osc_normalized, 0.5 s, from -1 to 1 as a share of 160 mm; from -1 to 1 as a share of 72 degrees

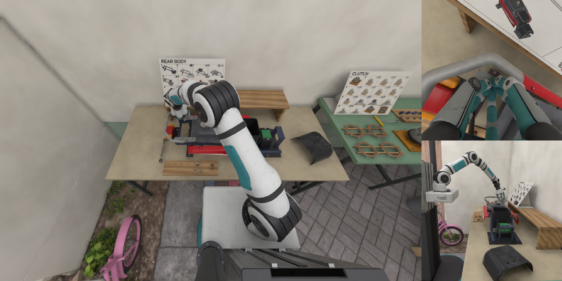R 667 380 200, 38 0 -93, -36 -92 -15, 4, tips 0 -8 147, 10 -2 147, 6 9 145, -6 9 144, -8 0 146. Base. Head 0 57. Camera 10 189 906, 54 0 -84, 0 -100 0

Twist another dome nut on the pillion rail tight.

[0.008, 0.000, 0.031, -0.005, 0.002, 0.007, 0.89, 0.000, -0.049, 0.021, 0.070, -0.016, 0.034, 0.031, 0.040, 0.016, -0.016, 0.024, 0.011, -0.052, 0.000, 0.016, 0.000, 0.000, 0.000, 0.000, 0.000]
